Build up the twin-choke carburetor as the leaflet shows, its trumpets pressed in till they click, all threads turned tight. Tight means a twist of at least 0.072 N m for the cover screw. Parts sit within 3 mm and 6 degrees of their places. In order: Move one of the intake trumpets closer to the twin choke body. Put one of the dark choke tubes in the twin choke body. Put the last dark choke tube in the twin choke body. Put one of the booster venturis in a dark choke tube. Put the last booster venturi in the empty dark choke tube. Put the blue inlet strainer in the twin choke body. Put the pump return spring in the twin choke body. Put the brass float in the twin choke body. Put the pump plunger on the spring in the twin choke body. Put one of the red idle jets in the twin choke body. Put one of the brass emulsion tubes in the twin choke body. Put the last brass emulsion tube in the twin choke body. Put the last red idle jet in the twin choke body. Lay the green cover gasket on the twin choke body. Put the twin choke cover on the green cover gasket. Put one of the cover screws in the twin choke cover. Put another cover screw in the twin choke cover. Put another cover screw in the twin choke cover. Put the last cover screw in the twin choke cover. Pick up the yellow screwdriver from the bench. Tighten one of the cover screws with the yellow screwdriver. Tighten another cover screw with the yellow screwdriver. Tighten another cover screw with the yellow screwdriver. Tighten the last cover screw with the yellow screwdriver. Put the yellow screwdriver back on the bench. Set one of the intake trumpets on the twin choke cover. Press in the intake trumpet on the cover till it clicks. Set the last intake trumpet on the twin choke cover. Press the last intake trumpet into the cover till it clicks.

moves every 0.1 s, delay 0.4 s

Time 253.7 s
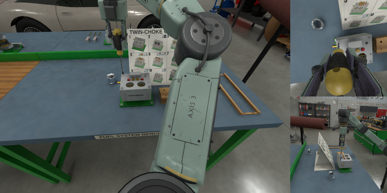C545 R472552379500600500596501471031e528528319 E513545

R499503501500557500500e500500500
R499503502500558500500
R500503502500558500500e500502501
R500503502500558500500
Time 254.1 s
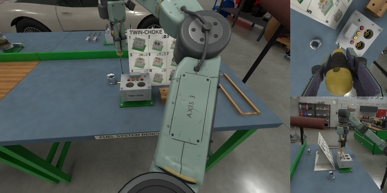C545 R472552379500600500541500409031e528526318 E513545

R500502502500557500500e500502501
R500502502500557500500
R500502501500558500500e501501500
R501502501501559500500
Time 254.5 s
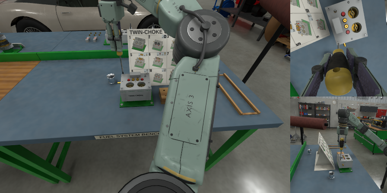C545 R472552380500600500468500405031e527526318 E513545

R501502501500559500500e502501500
R501502501500557500500
R501502501500557499500e500502501
R501502500500557499500
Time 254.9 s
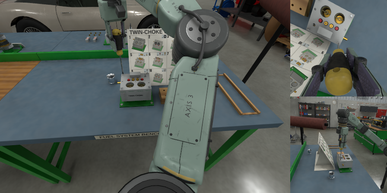C545 R472552380500600500404500471031e527526318 E513545

R501502500500558500500e502502501
R501502500500557500500
R501502500500558500500e501501501
R500502500500557499500
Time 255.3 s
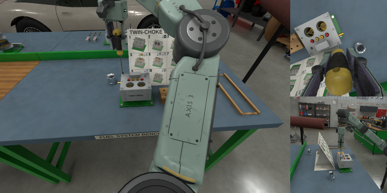C545 R472552380500600500415500552031e527526318 E513545

R500502500500558499500e501501501
R500502500500554500500
R501502500500535500500
R500502500500513500500
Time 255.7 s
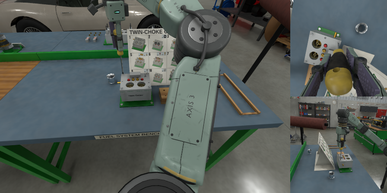C545 R473552380500600500482500598031e528526318 E513545

hold
hold
R500498500e499503502
R500494500500496500500e497504503
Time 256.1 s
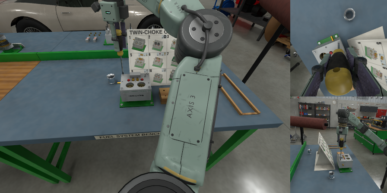C545 R473552380500600500533500594031e528526318 E513545

R500495500500476500500e497505505
R499497500500455500500e498507506
R499499501500444500500
R500500501500441500500e498508506
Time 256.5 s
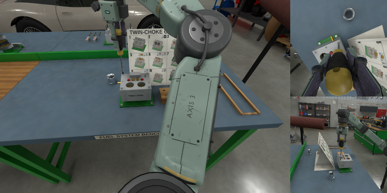C545 R473551380500600500531500595031e528527318 E513545

R500500501500441500500e498503503
R499500500500443500500e498500501
R499500500500442500500e499500500
R499500500500442500500e499500500
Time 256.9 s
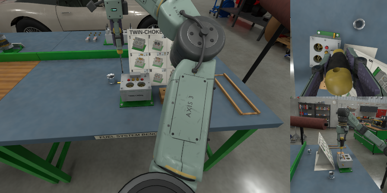C545 R473550380500600500457500590031e527530321 E513545

R499500500500441500500e499500500
R499500500500442500500e500500500
R499500500500441500500e500500500
R499500499500441500500e500500500
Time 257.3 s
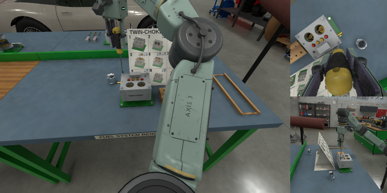C545 R472550380500600500404500527031e527530321 E513545

R499500499500441500500e501501500
R500499499500443500500e501501500
R500499499500441500500e501500500
R500500499500442500500e501500499
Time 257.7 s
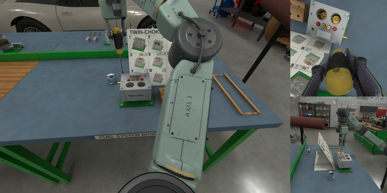C545 R472551380500600500417500444031e526530321 E513545

R500500499500442500500e501500500
R500500499500441500500e501501500
R501499500500441500500e501500499
R501500500500442500500e502500499
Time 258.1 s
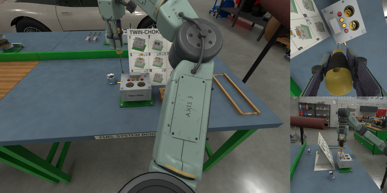C545 R472551379500600500477500403031e527531321 E513545

R501499500500442500500e501501500
R501500499500446500500e502501500
R500504500500466500500
R500506500500491500500
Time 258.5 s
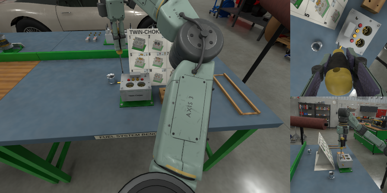C545 R472551379500600500568500426031e527531321 E513545

R500505500500522500500e503497497
R499502500500545501500e501491494
R499501500500556500500
R499501501500557500500e498491494
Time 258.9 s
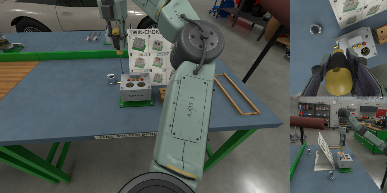C545 R472552379500600500595500468031e528532321 E513545

R499501501500559500500
R500501501500558500500
R499501501500559500500
R500501501500558500500e499500501
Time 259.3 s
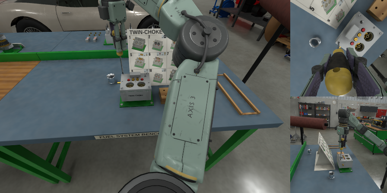C545 R472552379500600500556500417031e528529320 E513545

R500501501500559500500
R500501502500558500500e500502501
R500501501500558500500
R501501501500558500500e500501501
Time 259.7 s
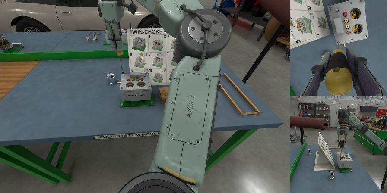C545 R472552380500600500464500407031e528526318 E513545

R501501501500559500500
R501501501500559500500e501502501
R501501500500559500500
R501501500500558500500e502501500
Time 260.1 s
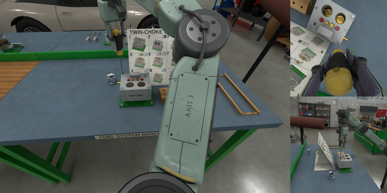C545 R472552380500600500406500466031e527526318 E513545

R501501500500558500500
R501501500500558500500e501501500
R501501499500558500500
R501501499500559500500e502502501
